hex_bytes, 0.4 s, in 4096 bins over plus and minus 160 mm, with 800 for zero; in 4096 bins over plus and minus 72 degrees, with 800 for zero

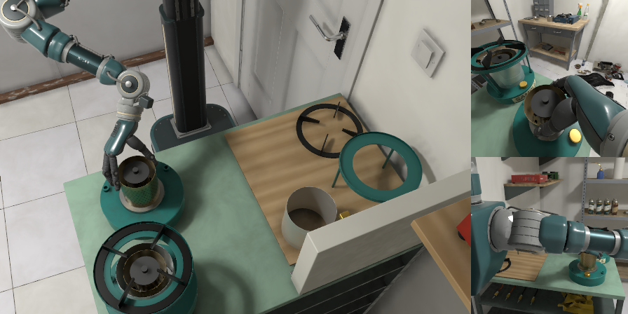R -222 1058 636, 39 80 -46, -78 2 -63, 95, tips 16 -8 124, 21 105 124, 4 98 126, -12 97 121, -28 98 106. Base. Camera 1212, 2 84 55, 100 -3 0

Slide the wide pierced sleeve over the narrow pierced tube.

80080080080080080001280C6A07D780C8F17C77FC8C17FE8008168007FF81A7EE800800800
